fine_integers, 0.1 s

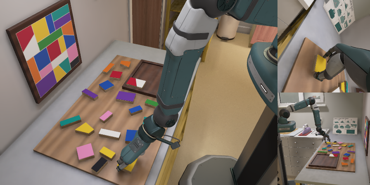R 549 188 35, 22 -23 -95, 71 70 0, 41, tips 15 9 124, 15 85 125, 6 44 74. Base. Camera 492 621 746, 3 -75 -66, -100 -5 0
54925,18751,3540,10987,26145,-1832,4098,1526,854,12416,1519,8514,12543,641,4388,7392,0,0,0

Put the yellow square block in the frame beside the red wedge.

54921,18750,3547,10991,26139,-1839,3491,1524,1331,12416,1519,8029,12544,642,4371,7351,-1,0,-4
